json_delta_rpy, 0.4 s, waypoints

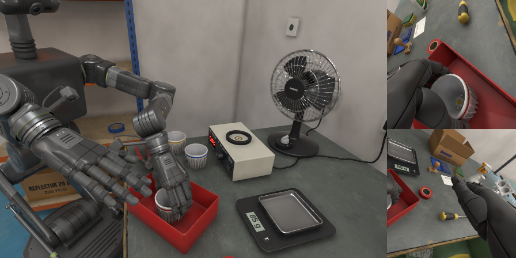R 594 -187 215, 20 4 -98, 96 19 20, 28, tips 55 104 74, 26 141 101, 4 153 102, -17 142 101, -40 122 85. L 616 -28 56, 0 0 -100, -91 41 0, 84, tips 15 1 124, 21 -98 126, 4 -99 125, -13 -95 122, -28 -92 108. Camera 889 -369 512, -44 77 -47, 87 50 1

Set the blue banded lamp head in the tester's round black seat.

{"right": {"position": {"x": -0.1, "y": 0.0, "z": 0.2}, "thumb": {"thumb_x": 0.1, "thumb_y": -0.1, "thumb_z": 0.0}, "index": {"index_x": 0.0, "index_y": 3.0, "index_z": -4.0}, "middle": {"middle_x": 0.0, "middle_y": -0.4, "middle_z": 0.8}, "ring": {"ring_x": -0.2, "ring_y": 2.7, "ring_z": -3.7}, "little": {"little_x": -0.1, "little_y": -0.1, "little_z": 0.1}}, "left": {"position": {"x": -0.4, "y": -0.7, "z": 10.8}, "grip": 1.00, "thumb": {"thumb_x": 0.0, "thumb_y": 13.0, "thumb_z": -2.0}, "index": {"index_x": 0.0, "index_y": -7.3, "index_z": -1.2}, "middle": {"middle_x": 0.0, "middle_y": -7.5, "middle_z": -0.1}, "ring": {"ring_x": 0.2, "ring_y": -11.8, "ring_z": 0.1}, "little": {"little_x": -0.9, "little_y": -11.8, "little_z": -5.6}}}
